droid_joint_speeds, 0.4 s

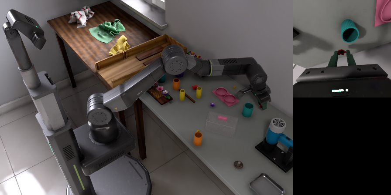R joints 28 63 32 3 63 -7, 741 -423 79, 35 -14 -93, 37 93 0, 27. Torso joints 352. Base. Camera -240 -916 1068, 39 62 -69, 82 -57 -5

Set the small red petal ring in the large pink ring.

[-0.13, -0.56, 0.90, 0.08, -0.34, -0.22, 0.80, 0.000, 0.000, 0.000, 0.000]
